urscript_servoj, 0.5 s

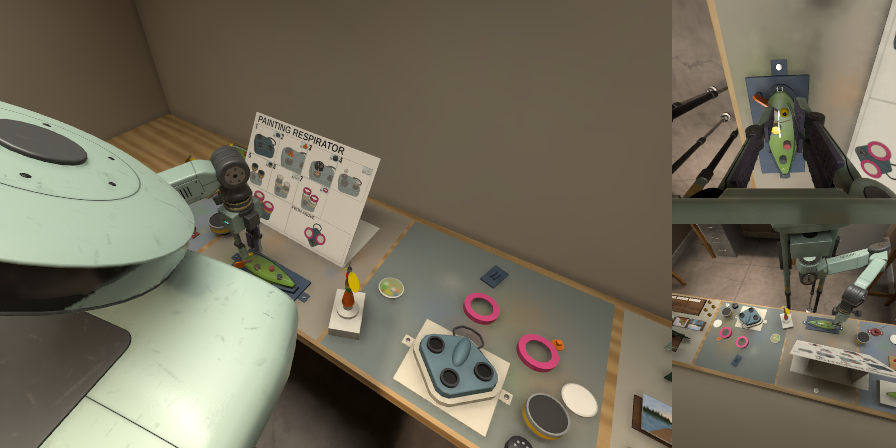R joints -94 102 69 130 68 98 -115, 532 150 906, 1 1 -100, 97 -26 0, 25. Torso joints 583. Base. Camera 33 -290 1568, 68 27 -68, 38 -93 1
servoj([-1.6345, 1.7854, 1.2069, 2.2623, 1.1817, 1.7025, -2.0019])
rq_move(202)
set_torso([0.583])
set_base([0.000, 0.000, 0.0000])

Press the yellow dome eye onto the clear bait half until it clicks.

servoj([-1.6623, 1.8507, 1.0294, 2.1936, 1.0205, 1.8111, -1.9874])
rq_move(114)
set_torso([0.585])
set_base([0.000, 0.000, 0.0001])
